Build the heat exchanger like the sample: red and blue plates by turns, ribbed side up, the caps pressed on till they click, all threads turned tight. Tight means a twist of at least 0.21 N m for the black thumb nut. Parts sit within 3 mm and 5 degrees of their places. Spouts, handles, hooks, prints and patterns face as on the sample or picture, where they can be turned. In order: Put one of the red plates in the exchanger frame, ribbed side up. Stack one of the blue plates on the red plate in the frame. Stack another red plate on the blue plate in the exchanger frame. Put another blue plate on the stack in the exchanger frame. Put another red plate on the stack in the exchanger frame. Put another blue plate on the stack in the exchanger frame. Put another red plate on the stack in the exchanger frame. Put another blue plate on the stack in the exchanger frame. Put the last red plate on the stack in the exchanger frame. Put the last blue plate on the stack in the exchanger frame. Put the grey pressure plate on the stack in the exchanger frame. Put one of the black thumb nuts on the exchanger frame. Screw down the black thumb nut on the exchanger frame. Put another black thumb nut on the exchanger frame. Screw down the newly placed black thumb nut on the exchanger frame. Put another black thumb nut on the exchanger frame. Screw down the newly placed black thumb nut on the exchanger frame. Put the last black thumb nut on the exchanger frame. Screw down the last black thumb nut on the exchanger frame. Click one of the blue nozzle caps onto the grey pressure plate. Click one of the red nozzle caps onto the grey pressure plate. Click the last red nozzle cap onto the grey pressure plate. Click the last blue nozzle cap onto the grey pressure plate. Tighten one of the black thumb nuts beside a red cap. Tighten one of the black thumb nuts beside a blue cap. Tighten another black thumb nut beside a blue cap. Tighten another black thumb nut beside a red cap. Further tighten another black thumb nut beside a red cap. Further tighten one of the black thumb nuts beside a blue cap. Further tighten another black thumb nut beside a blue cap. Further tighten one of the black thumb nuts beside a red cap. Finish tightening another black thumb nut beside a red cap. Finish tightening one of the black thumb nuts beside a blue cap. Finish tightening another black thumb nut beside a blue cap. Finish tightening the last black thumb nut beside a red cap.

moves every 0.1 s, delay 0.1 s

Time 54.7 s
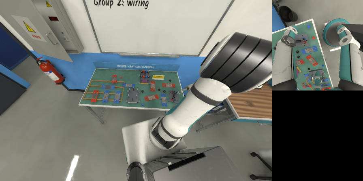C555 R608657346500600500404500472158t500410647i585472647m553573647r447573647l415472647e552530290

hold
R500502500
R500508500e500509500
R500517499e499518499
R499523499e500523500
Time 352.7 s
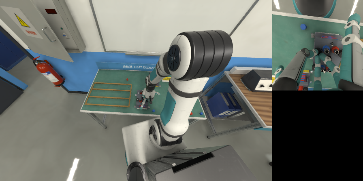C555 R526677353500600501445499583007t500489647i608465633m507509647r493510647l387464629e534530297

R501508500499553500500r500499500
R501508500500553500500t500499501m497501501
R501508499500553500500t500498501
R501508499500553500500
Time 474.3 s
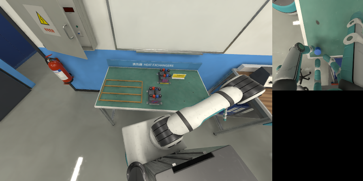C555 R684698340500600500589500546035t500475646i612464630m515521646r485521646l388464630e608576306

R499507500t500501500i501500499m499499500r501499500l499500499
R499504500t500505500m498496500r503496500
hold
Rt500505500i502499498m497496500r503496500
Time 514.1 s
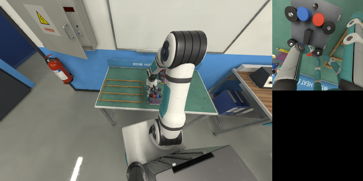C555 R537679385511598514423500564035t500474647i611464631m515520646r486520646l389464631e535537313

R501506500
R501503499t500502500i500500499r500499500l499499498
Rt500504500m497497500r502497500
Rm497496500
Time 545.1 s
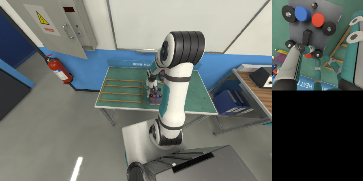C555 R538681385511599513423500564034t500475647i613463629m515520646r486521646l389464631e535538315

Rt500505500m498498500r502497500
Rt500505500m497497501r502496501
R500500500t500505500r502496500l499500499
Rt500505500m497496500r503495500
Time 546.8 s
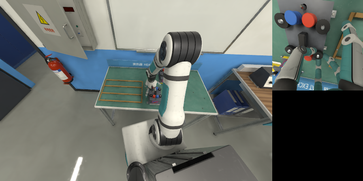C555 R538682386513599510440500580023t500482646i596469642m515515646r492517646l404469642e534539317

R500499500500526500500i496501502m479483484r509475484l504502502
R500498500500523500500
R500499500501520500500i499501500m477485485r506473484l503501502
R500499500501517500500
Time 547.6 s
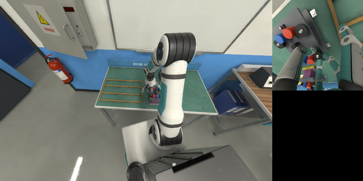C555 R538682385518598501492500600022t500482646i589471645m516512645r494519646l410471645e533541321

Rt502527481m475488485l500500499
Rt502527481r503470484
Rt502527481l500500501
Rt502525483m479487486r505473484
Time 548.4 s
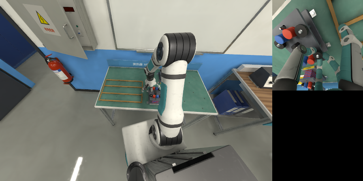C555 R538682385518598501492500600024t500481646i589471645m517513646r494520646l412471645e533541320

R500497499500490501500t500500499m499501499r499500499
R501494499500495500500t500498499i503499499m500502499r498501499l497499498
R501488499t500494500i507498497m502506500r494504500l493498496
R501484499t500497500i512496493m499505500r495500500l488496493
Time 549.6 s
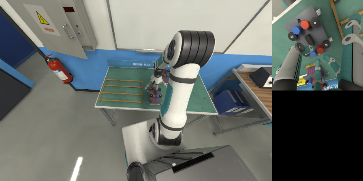C555 R547672385502600500496500600035t500474646i609465632m515520647r485521647l390464632e540537313

R526501497500511511500i503499497
R521504498501510509500i503499497
R515508498501507506500i502499498
R508511498501504503500i503499497
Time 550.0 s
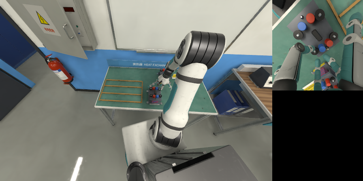C555 R558673384485599502514500599035t500474646i611464631m515520647r485521647l387463629e548538314

R503509499
hold
R500500499
hold
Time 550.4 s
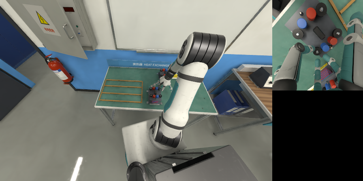C555 R560677384483598503517500599035t500474646i611464631m515520647r485521647l387463629e550540316

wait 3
R499499499
hold
hold
R500504498
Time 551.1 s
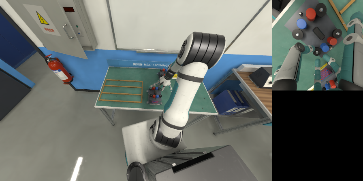C555 R560677384483598503517500599035t500474646i611464631m515520647r485521647l387463629e550540316

R500509498
R500510499
R501508500t500501500
R500506499
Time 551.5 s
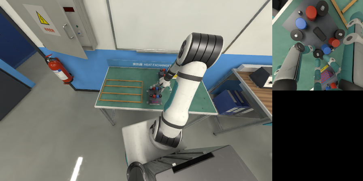C555 R560680384483598503517500599035t500474646i611464631m515520647r485521647l387463629e551541318

R500503499i501499498m498498500r501498500
R500501499t500504500m496496500r503496500
Rt500504500m496495500
Rt500505500m496495499r503496500
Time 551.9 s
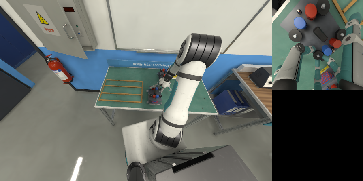C555 R560682384483598503517500599029t500477646i609464632m513518647r487518647l387463629e551542320

Rt500505500m499499499r503495500
Rt500501500i504499496m498497499r501499500
Rt500511494i503500498m492489494r507491494l502501503
Rt500519487i499501501m487482488r511485488l505502504
Rt500520487i496502503m486482487r512484488l506502505
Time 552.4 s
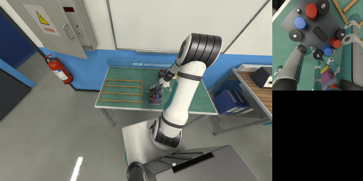C555 R560682384483598503517500599025t500480647i609464633m513517648r488517647l387463629e551542320

Ri493502505l506502505
Ri494502505l506502505
R500498498500502500500i494502504m488482488l506502505
R500498498500505500500t500521487i494502504m486480486r513483488l506502504
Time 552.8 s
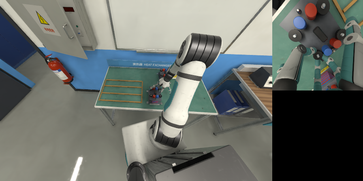C555 R560682384483598503517500599023t500481645i604466637m512517647r489516646l394466635e551542319

R500498498500512500500t500524484m485478483r514481485l506502504
R500498498500520500500t500526482i494502504m483477482r515479484l507502504
R500498498500525500500i494502503l507502504
R499498498500527501500m480478481r512477484l507502504
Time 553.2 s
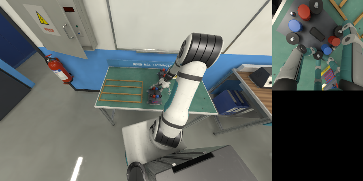C555 R560682384484599506534500594023t500482645i598469641m514515647r491517646l402468640e551541318

R499498499500527501500m477479481r509476485l506502503
R500498499500525500500i496501502m476481481r508475484l505502503
R500498499500523500500m475482481r506473484
R500498499500520500500t501524483m474484481r505472484
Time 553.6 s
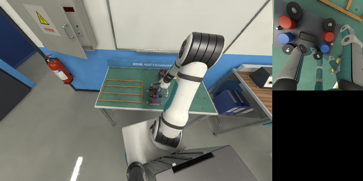C555 R560682384487598511566500575023t500482645i592470644m517512647r495520646l409470644e550540317

R501497499500515500500t501524483m472485481r503471483
R502497498500511500500t501524483m474487483r503470483
R502497498500508500500t501524484r502469483
R503497497500506500500t502524484m473489484
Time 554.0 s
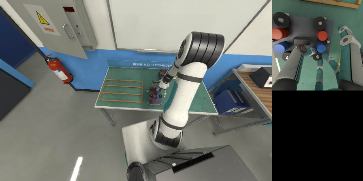C555 R559682384490598514581500558022t500483644i589471645m516509646r496520646l411471645e549539315

Rt502524483m473490484r501468482
Rt502524483r501467482
Rt502524483m473491484r501467481
Rt502525483m473492484r500466481
R501499499500500500500t503525483m472492484
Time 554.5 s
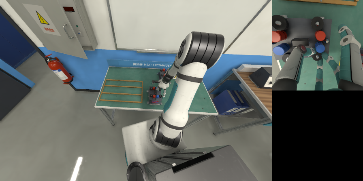C555 R559682384490598514584500554021t500482644i589471645m515509646r496520646l411471645e549539315

Rt503525483r500465480
Rt503524484m475493486
Rt503524483m475493486r502465479
Rt502521487m481490488r506469481
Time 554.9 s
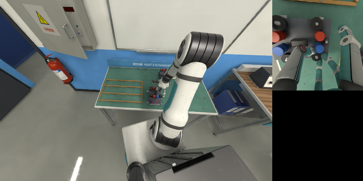C555 R559682385490598514583500555020t500482644i589471645m512510645r493520646l411471645e549539316

R503498496500499500500t501509495m491497496r504487494
R504498494500497500500t500499500m500501500r500500501
R504498494500492500500m500501500r499500500
R503498496500487500500t500500499m499501499r498500500
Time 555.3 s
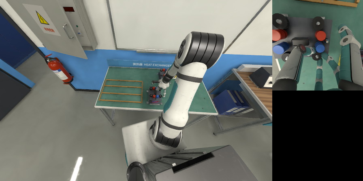C555 R559682384490598514581500558024t500480645i589471645m516510646r494521647l411471645e549539315

R502496498500490500500t500500499r498500499
R502493498t500499499m497501498r498501499
R501488498500499500500t500494500i506498497m499506498r495504500l494498497
R500484498500498500500t500497501i512496493m498505499r496500501l488496493
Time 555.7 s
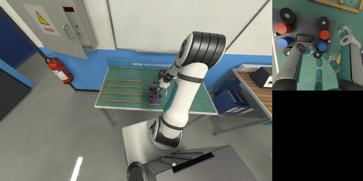C555 R560680384489599513574500567027t500479645i589471645m516513646r492521646l411471645e549539315

R500485495500492500500t500497502i513496492m500506501r496500501l487496492
R500487490500485500500i513496491r497498500l487496491
R500492482500473500500i512496491m500503501r497499500l488496491
R499497475500460500500i509497493r498499500l490497492
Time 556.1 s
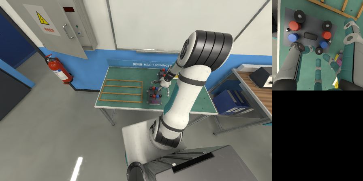C555 R559674381487599511562500578034t500475646i604466637m515519646r487521647l396467637e548536310

R499500471500454500500i507498494l493498494
R499500471500454500500
R499499475499460500500l498499498
R498500480499468500500
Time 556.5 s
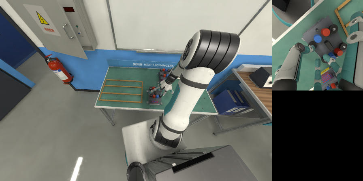C555 R559674369483598501501499600035t500475647i612464630m515520646r485521647l388464630e548535307

R499504488500480500500
R500507494500491500500
R500506497
hold
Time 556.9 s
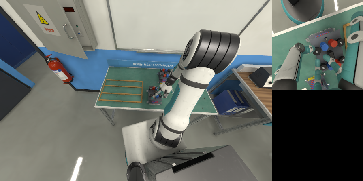C555 R558676364483599496475500597035t500475647i612464629m515520646r485521647l388464629e548535307

R500500499500500500500
hold
R501500500
R501503500
R501508500
R500510500
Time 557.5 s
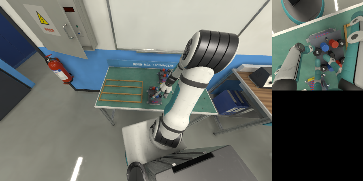C555 R558677364483598496475500597035t500475647i612464629m515520646r485521647l388464629e549535308

R500509500r500499500
R500506500
R501503500t500501500
R500502499t500504500m497497500r502496500
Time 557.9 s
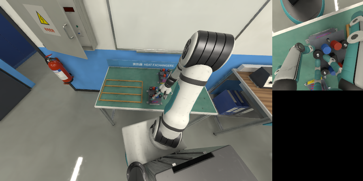C555 R558681364483598496475500597034t500475647i612464629m515520646r485520647l388464629e550537311

Rt500505500r503496500
Rt500505500m497497500r503496500
Rt500505500m497496500r503496500
Rt500503499m499498499r502498499
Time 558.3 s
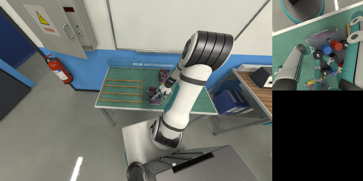C555 R558682365483599496475500597027t500479647i612464629m513518647r488517647l388464629e550537311

Rt500514492i497501503m493489493r508489493l504501503
Rt500524483i495501504m487482486r513482485l506502505
Rt500528479i494502505m485479483r516478482l506502505
Rt500527481i494502505m485479484r515479484l506502505
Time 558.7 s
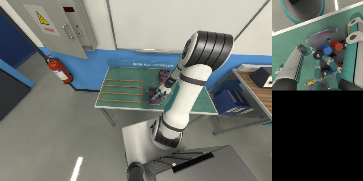C555 R558682364483599496475500597023t500481646i609465632m512517646r489515646l391465632e550537311

Ri494502505l506502505
R500498499500502500500t500526482i494502504l506502504
R500498499500504500500i494502504l506502504
R500498499500508500500i494502504l506502504
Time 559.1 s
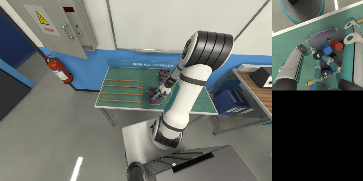C555 R558682364483599496477500597022t500482645i602467638m512516646r489516646l398467638e550537311

R500498499500513500500i493502504l507502504
R500498499500518500500i493502504l507502504
R500498499500520500500i493502504m483481484r512478484l507502504
R499498499500519501500
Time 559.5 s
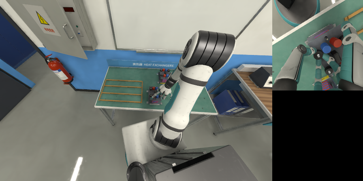C555 R558682364483599499498500600023t500482645i595469642m515515646r492517646l406469642e550537310

R500498499501516500500i495502503m480482484r509476485l504501502
R500498500501512500500
R500498500500508500500m478484484r507474485l502501501
hold
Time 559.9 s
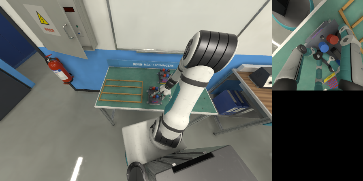C555 R558682364483598503518500598023t500482645i589471645m516513646r494519646l410471645e550536309

Rt501525483m477485484r506473484
hold
Rt501525483m476486484r505472483
Rt501522486m479487487r505475486
R501498500500499500500t500510495m492494495r503490495
R501498500500496500500t500499500m501500500r501500500
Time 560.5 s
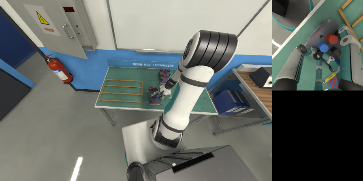C555 R558682364483599503519500598023t500482645i589471645m515513646r493519646l411471645e550536309

R501498500501491500500r500501500
R500498500501488501500m500501500r499501500
R500496500500491501500t500500499
R500494499500496500500t500499499m501502499r498502499
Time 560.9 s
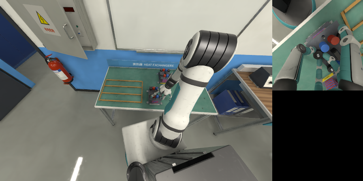C555 R559682365483598502507500600027t500479646i589471645m517515646r493520646l411471645e550536309

R500489499t500495499i506498497m502505500r495504500l494498497
R500485499t500498500i512496493m499503500r496500500l488496493
R497485499500498498500t500498501i514495491m498503501r496500501l487496492
R492487499500495496500i514495491m498502501r497499501l487496492
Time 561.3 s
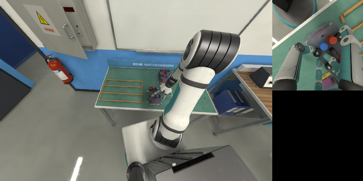C555 R559677365483598501503500600034t500476645i593470643m518518646r489522646l406470643e549534306

R484492500500492494500t500499501i513496491m498502501r497499501l489497493
R477497501500488491500i509497493m499501500r498499500l491497493
R474499501501485489500i505498495l494498494
R472499501502485488500
